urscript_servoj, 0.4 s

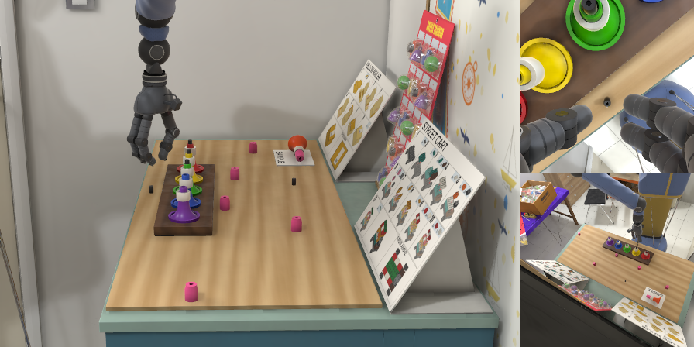R joints 110 29 -126 127 -59 0 -31, 570 -117 115, -2 0 -100, -83 -56 2, 28, tips 0 -26 177, 15 24 178, -15 24 178. Torso joints 780. Base. Camera 316 -2031 695, 25 92 -31, 96 -26 1
servoj([1.9128, 0.5066, -2.1962, 2.2205, -1.0336, -0.0029, -0.5490])
rq_move(208)
set_thumb([0.000, -0.026, 0.177])
set_index([0.015, 0.024, 0.178])
set_middle([-0.015, 0.024, 0.178])
set_torso([0.780])
set_base([0.000, 0.000, 0.0000])

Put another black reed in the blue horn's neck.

servoj([1.9043, 0.4779, -2.2187, 2.2326, -1.0095, -0.0425, -0.7467])
set_index([0.015, 0.025, 0.178])
set_torso([0.782])
set_base([0.000, 0.000, -0.0001])
